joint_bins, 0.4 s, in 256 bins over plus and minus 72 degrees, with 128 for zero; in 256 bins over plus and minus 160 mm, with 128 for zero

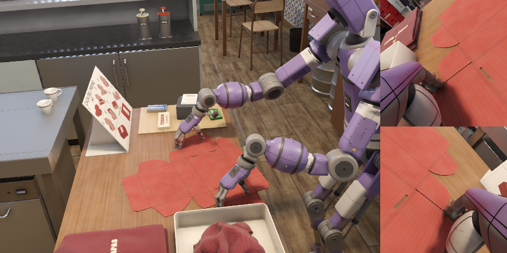R joints 63 10 -19 53 20 -62 -10, 648 -182 840, -6 -12 -99, 96 28 -10, 96, tips 15 -12 123, 21 105 125, 4 106 126, -13 107 122. L joints 40 15 -18 92 0 -83 31, 532 211 839, -11 5 -99, -95 -29 9, 96, tips 15 12 123, 21 -106 124, 4 -105 126, -13 -107 122. Torso joints 486. Base. Camera 732 1216 1764, -5 -86 -52, -99 10 -6

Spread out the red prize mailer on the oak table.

128 128 128 129 128 128 128 255 128 128 128 129 129 127 128 129 127 128 128 128 128 128 128 128 128 128 128 255 128 128 128 128 128 128 128 127 128 128 128 128 128 128 127 128
